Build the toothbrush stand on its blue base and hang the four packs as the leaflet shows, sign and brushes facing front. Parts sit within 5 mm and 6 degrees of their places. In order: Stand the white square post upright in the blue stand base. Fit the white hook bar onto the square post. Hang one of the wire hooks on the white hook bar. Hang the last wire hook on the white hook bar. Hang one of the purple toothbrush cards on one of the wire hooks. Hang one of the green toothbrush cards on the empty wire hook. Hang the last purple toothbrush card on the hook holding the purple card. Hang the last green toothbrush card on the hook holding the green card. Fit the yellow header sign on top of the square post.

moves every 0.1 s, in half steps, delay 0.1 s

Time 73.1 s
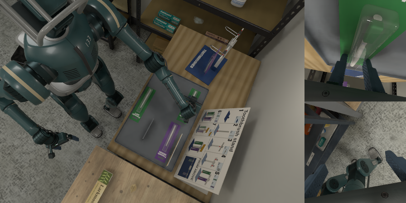C569 R402812295533594499412530463110e332733343 L581781363532570564411499546027e519723385

L500500500500500500497
hold
hold
L500500500500500500497
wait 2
L500482500
L500464500498500500500
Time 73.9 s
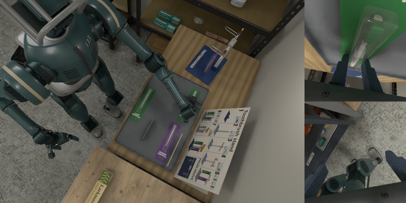C569 R402812295533594499412530463110e332733343 L581781362532570564411499546025e520724386

L500450500488496497500
L498446504479492491500
L495446511464484485500
L491450521450478480500
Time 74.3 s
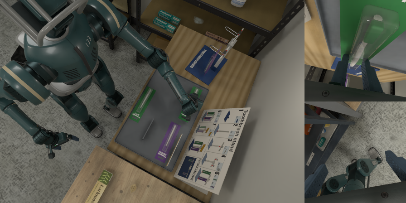C569 R402812295533594499412530463110e332733343 L581770363534576556410509542025e524726398

L490454531444476477500
L488460535444474477500
L489464537446472477500
L491466541444470477500
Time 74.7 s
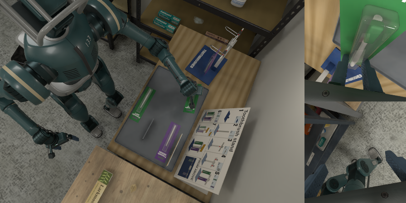C569 R402812295533594499412530463110e332733343 L579761369539587529408536516025e522733420

L490470545444472481500
L490472547443476485500e453532585
L494474550441478485500
L496474552439478484500
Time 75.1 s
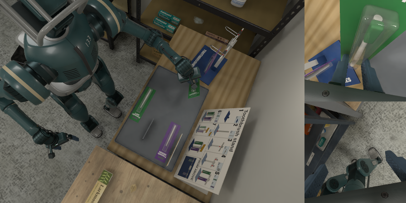C569 R402812295533594499412530463110e332733343 L577754379548587500414548479025e513739439

L497474554441478485500
L499476560441478487500
L501478577438482494500e401534552
L501478593439488503500
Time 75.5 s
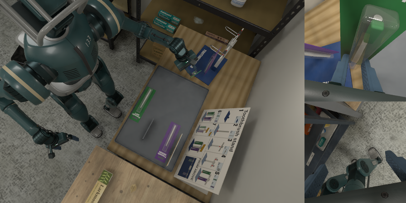C569 R402812295533594499412530463110e332733343 L576749391559576471425538447025e494746453

L507480610445488507500
L516486617456486511500
L525498620474480517500
L533508623489476523500
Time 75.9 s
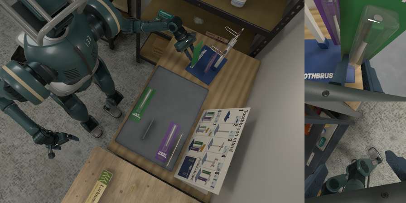C569 R402812295533594499412530463110e332733343 L578746414558565451429510430025e483747460

L542516618499478522500
L555520612502482516500
L568526599
L578530586
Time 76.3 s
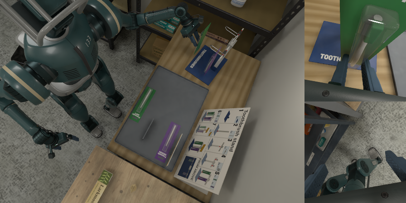C569 R402812295533594499412530463110e332733343 L588749439555572458439500421025e491740465

L579528558
L575522529
L556512501
L538504487
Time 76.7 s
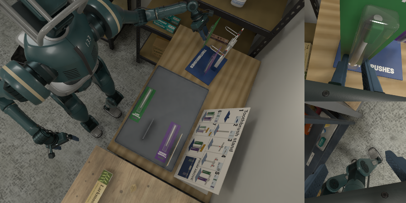C569 R402812295533594499412530463110e332733343 L604755450555572458440500420025e502733464

L520500488
L507500495
hold
hold
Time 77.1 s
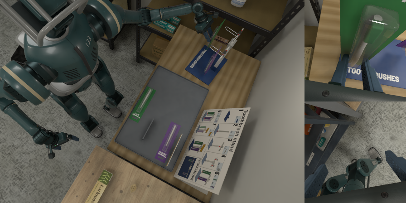C569 R402812295533594499412530463110e332733343 L607755448555572458440500420025e504733463

L513498490
L525498481
L529498477498500498500
L527500479
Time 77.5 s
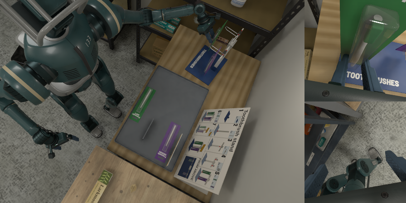C569 R402812295533594499412530463110e332733343 L612755445556571458440500420025e508731461

L527504481498500498500
L527504481499500496500
L527504479499500496500
L527502479498500498500
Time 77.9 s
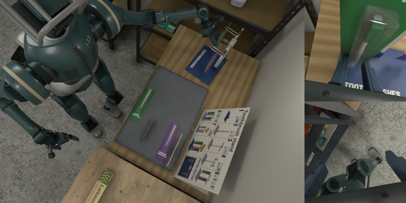C569 R402812295533594499412530463110e332733343 L617756440557570457440501420025e512730457

L529502479496500498500
L527500479
L523502481498500498500
L518502484
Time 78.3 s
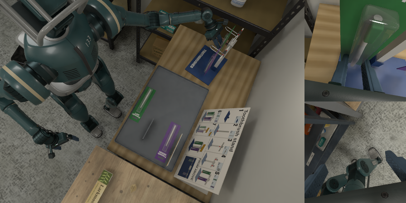C569 R402812295533594499412530463110e332733343 L623756436558568456439500420025e517728452

L511504491498500498500
L506504497
hold
L500500500
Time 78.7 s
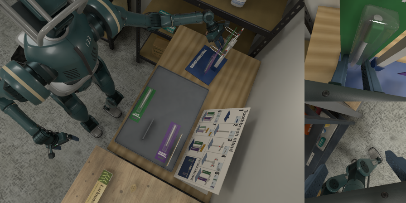C569 R402812295533594499412530463110e332733343 L625757435559567455439500420025e518727451

hold
hold
L500500500500500500515
hold
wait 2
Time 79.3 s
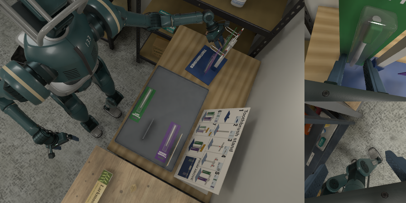C569 R402812295533594499412530463110e332733343 L625757435559567455439500420040e518727451

L491500505
L480500516
L461502523
L440500525
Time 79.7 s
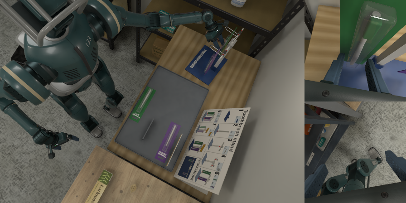C569 R402812295533594499412530463110e332733343 L622757437559567455440500420040e514730454

L423494503500498502510e430546530
L411484467501494504500e425552517
L409480434501486508500e429550503
L416480417501476512500e447540489
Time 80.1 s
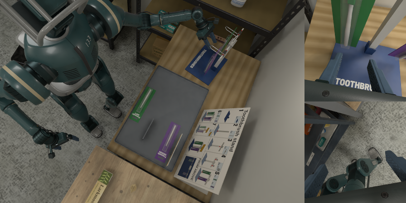C569 R402812295533594499412530463110e332733343 L605755434559569458442500418050e499740459

L425482410500470514500e466534478
L431484405500468514500e484530466
L434486399500464516500
L440486398498462516500
